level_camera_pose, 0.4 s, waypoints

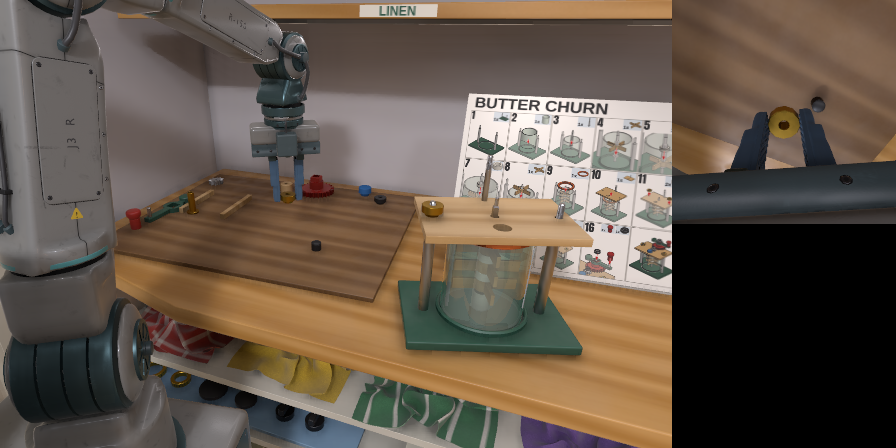R -84 278 737, 1 100 0, 98 -1 19, 27. Base. Camera 390, 0 42 91, 100 0 0
R479569434501600500598499519027 B500500500

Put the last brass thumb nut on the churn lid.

R504556409500600499593500538000
